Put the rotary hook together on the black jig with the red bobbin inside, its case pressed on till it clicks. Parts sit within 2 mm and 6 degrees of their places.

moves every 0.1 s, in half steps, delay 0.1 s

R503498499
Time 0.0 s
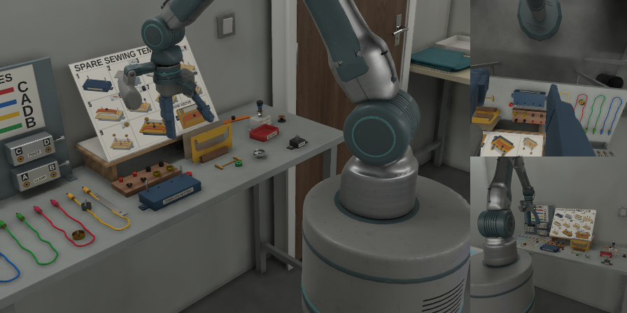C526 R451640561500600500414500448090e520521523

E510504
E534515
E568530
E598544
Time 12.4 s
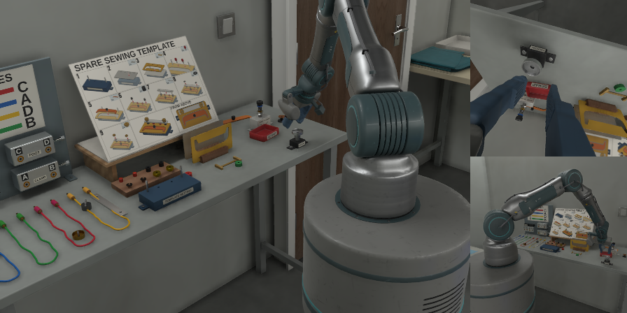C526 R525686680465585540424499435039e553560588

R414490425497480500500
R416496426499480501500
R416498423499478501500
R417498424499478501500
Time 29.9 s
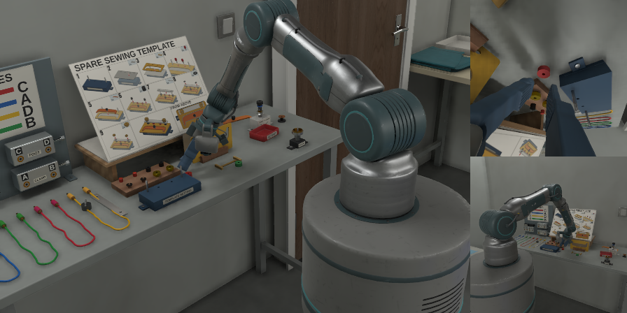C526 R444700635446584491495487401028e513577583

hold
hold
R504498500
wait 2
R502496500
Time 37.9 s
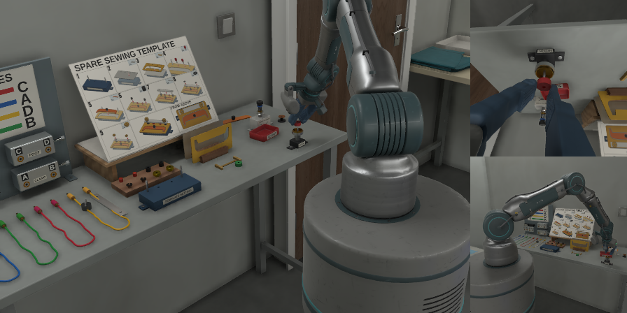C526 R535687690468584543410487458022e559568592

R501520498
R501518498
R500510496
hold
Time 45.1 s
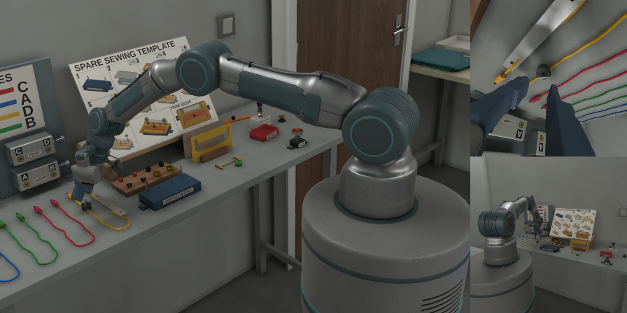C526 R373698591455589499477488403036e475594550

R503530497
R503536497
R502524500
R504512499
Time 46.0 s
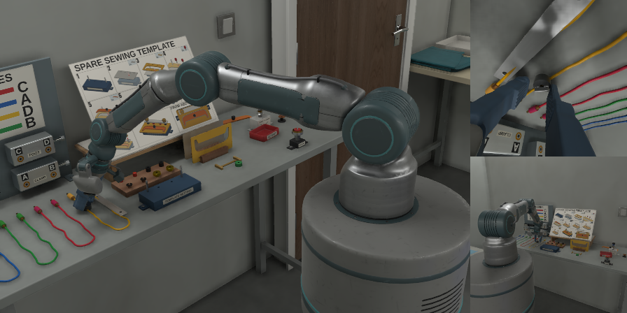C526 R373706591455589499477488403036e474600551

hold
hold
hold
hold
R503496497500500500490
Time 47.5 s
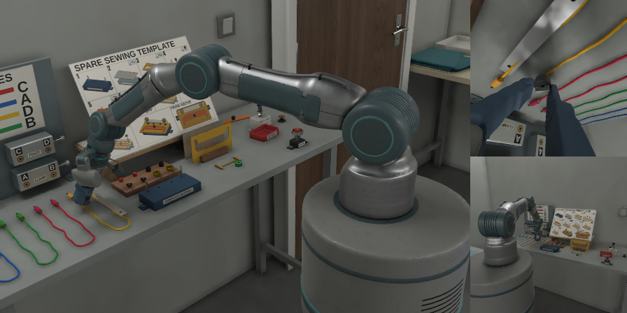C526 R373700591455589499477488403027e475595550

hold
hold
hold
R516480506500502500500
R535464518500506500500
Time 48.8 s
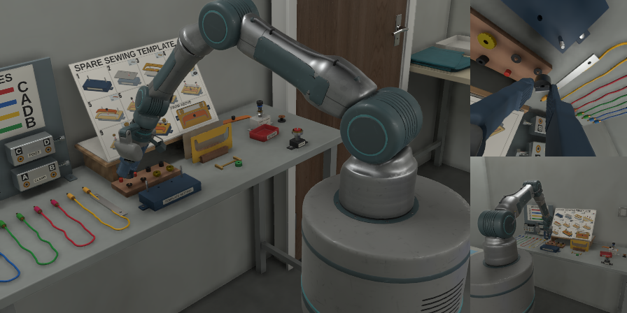C526 R408690613455589509458487410027e493568561

R598490558501518497500
R598490558500520500500
R600490559500520500500
R602490558500520500500
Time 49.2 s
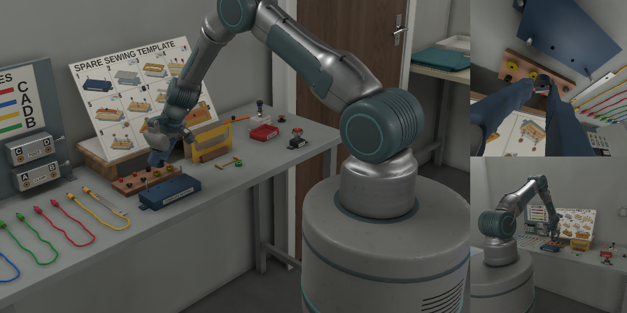C526 R429688626457589515445487417027e503562567

R599490558500520500500
R599490558502522499500
R599490558500522497500
R600490556499522499500
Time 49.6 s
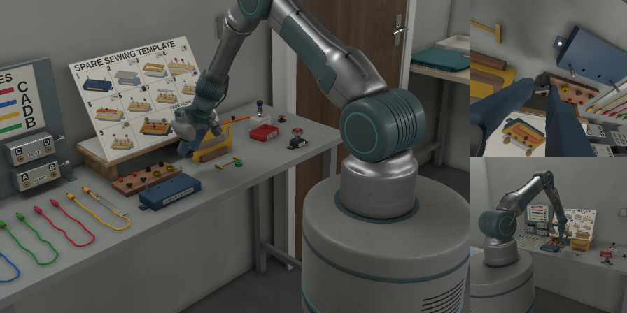C526 R450686639460589522433488427027e514558573

R601492556500520500500
R600490557501520499500
R598490558501522499500
R598490557500522500500
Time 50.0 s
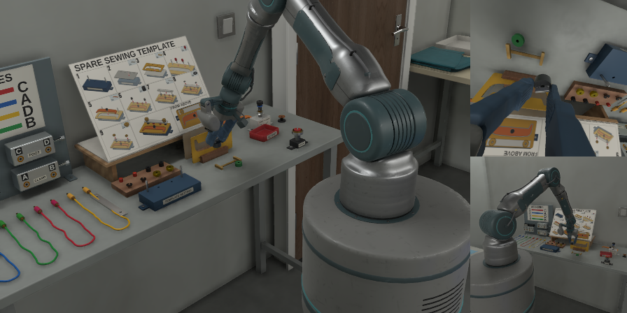C526 R471685652464589527422488438027e525556578

R598490556500522500500
R598490556501522498500
R598490555501520498500
R597490556501520498500
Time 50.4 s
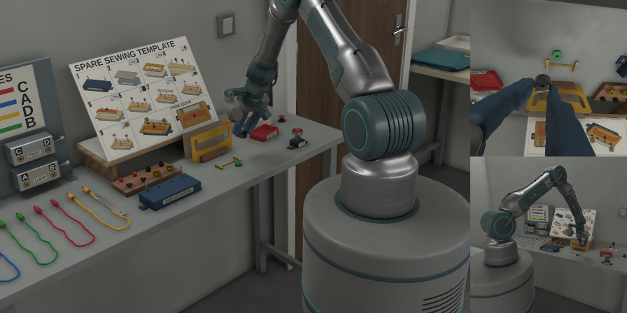C526 R492683665469589533414488451027e536556582

R599490557502520501500
R597492556502520501500
R598494555501520498500
R596496556501520498500
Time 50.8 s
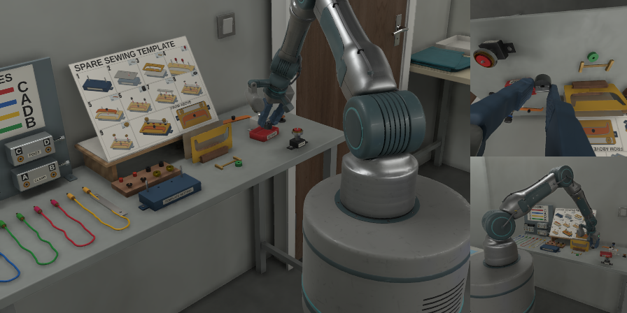C526 R514682678473589537407487464027e546559586

R591504554501518498500
R582514547500516500500
R558524531502510501500
R532526514502506499500
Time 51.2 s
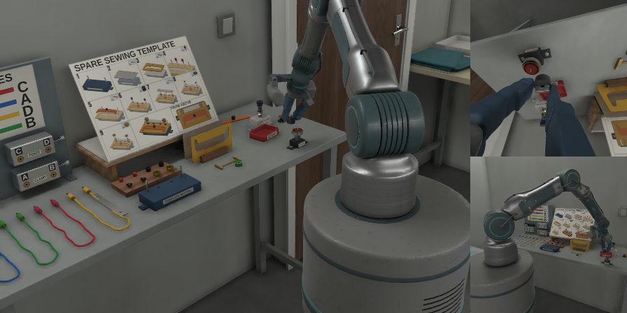C526 R533684689478589539404487477027e554566591

R511516505
hold
hold
hold
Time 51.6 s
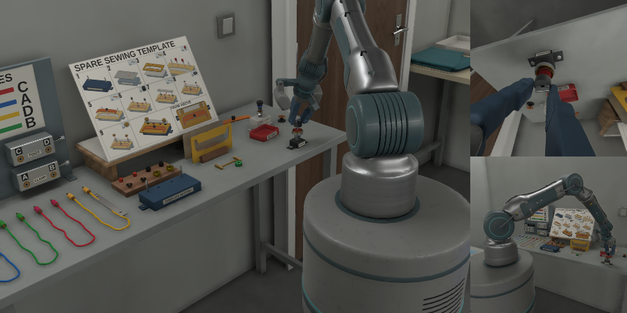C526 R535687691480589540403488478027e555568592

hold
hold
R497496495
R495496495
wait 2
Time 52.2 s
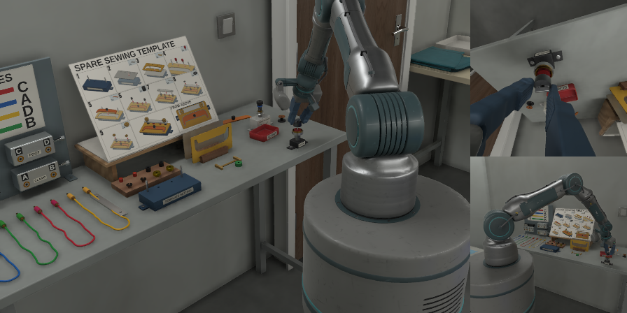C526 R535687691480589540403488478027e554568592

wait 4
R499500496498500502500
R501504496495500503500
R501508496495500503500
R501512496
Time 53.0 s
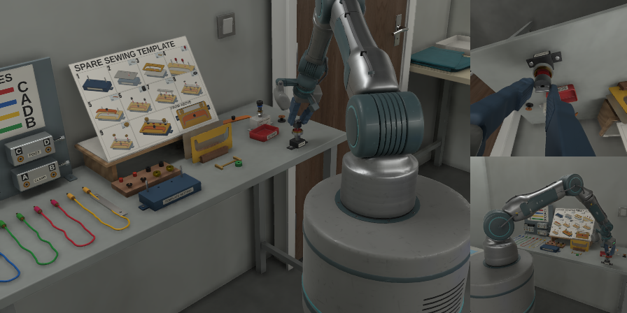C526 R535689691478590538403486478027e555569593

R499514496
R498510498
R498508498
R499510496
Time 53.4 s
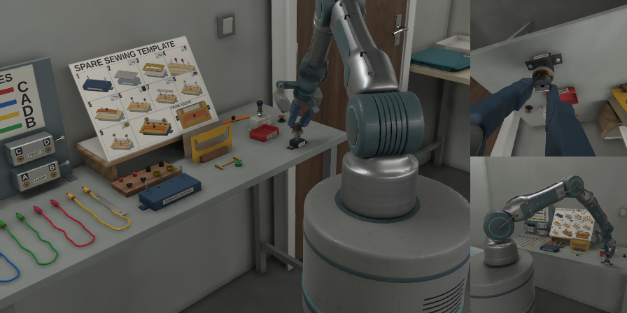C526 R535691691478590538403486478027e555571593

hold
hold
R499500496
R499492496
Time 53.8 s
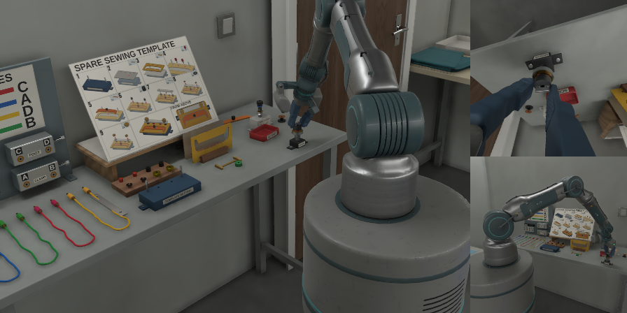C526 R535691691478590538403486478027e555571593

R499484496
R499478496
R499482496
hold
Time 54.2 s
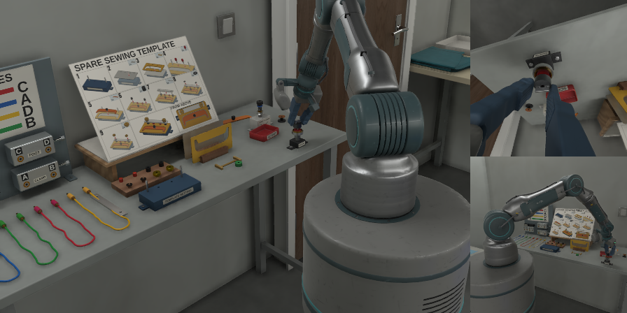C526 R535688691478590538403486478027e555569593

hold
hold
R501496496
hold
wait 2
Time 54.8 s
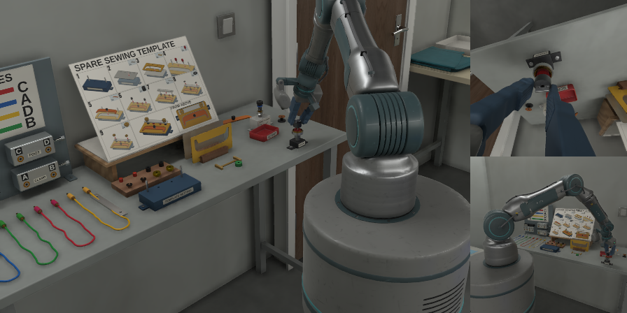C526 R535688691478590538403486478027e555569593

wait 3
R498500498
R498504498498500500500
R498506498
R500508498
R501508496
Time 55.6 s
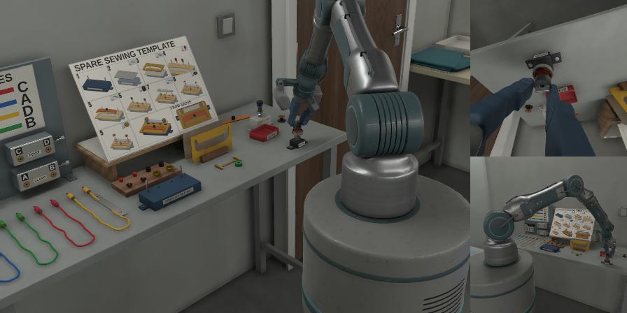C526 R534689691478590537403486478027e555571593

R501508496
R499508496
R498506498
hold
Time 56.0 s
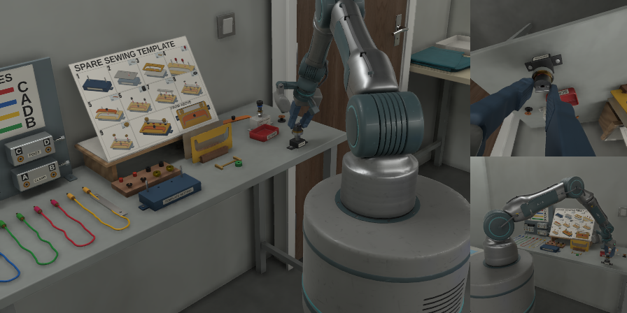C526 R535692691478590537403486478027e555572594

R501498496
hold
hold
R498498498500500500510
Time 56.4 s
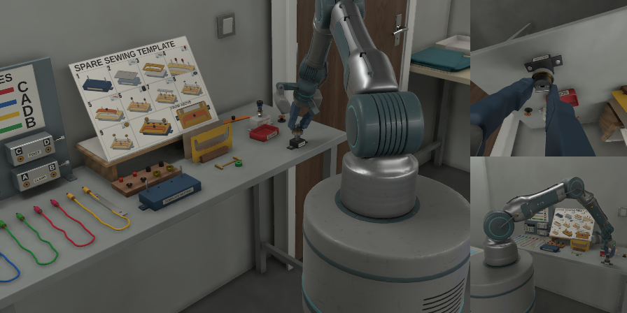C526 R535692691478590537403486478027e555572594

R498498498500500500509
hold
hold
hold
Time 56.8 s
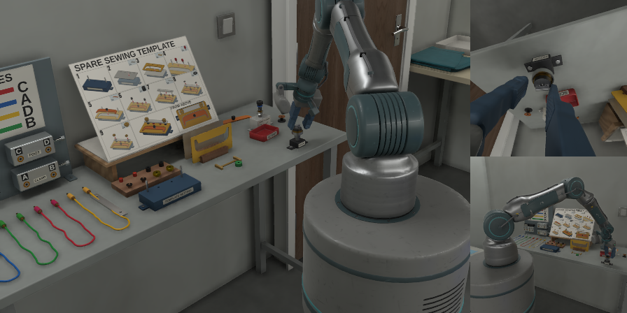C526 R535692691478590537403486478036e555572594

R499496496
R497496495
hold
hold
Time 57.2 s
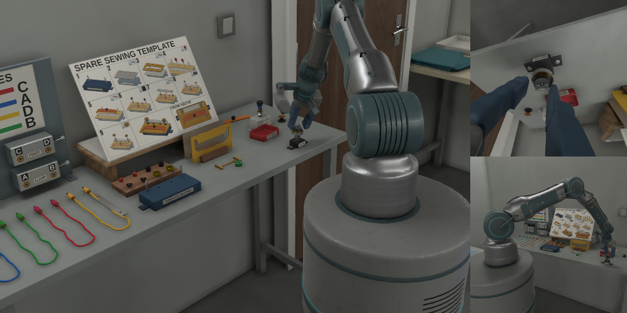C526 R534692691478590537403486478036e554572594

hold
R499488496504490499500
R499480494509480498500
R498482493507476498500
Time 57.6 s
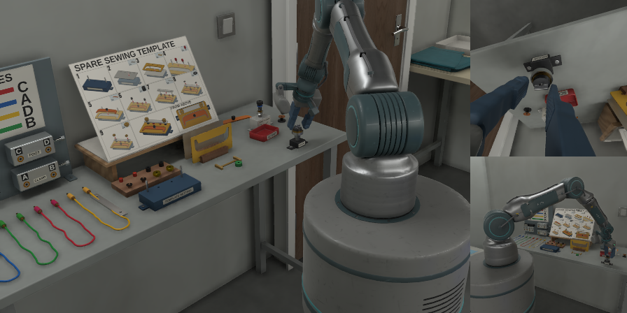C526 R534691690477590537405487473036e555570593

R498492493502474499500
R500500494500474500500
R502500494500476500500
R502498496502486501500
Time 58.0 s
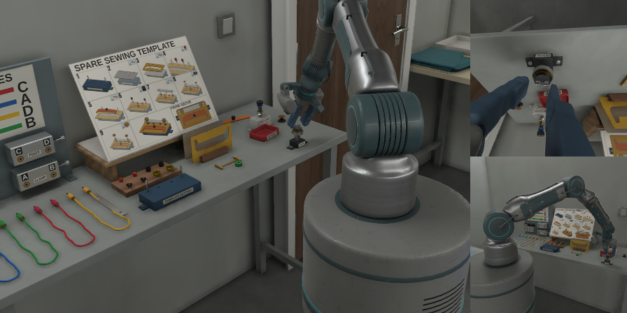C526 R534690690471589534411488456036e557572594

hold
hold
hold
R499496497500500500478
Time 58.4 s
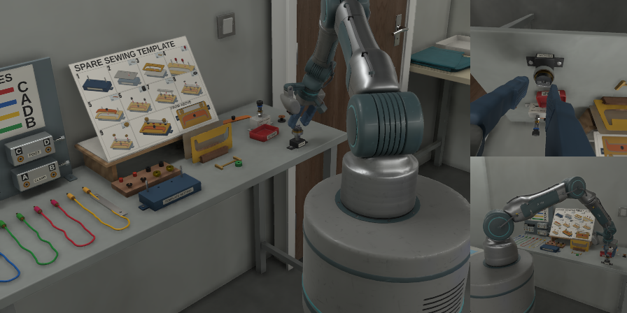C526 R534690690469589534413488452036e558572594

hold
hold
hold
hold
hold
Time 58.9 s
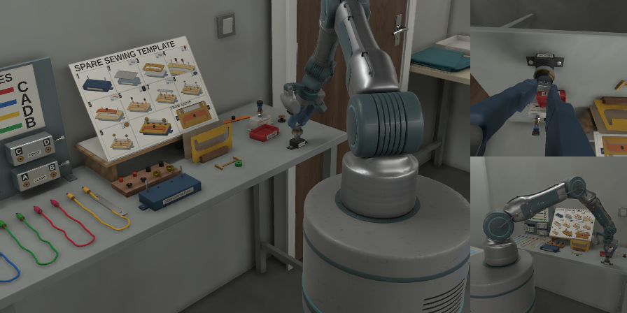C526 R534690690469589533413488452021e558572594

hold
R499496497500500500490
hold
hold
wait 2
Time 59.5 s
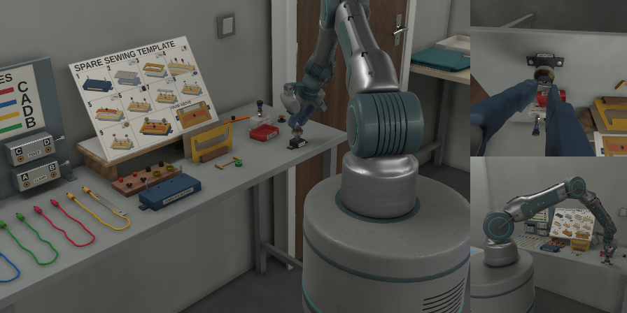C526 R534690690469589533413488452020e558572594

R500504496
R502510496
R502516496
R500522496
R500528496
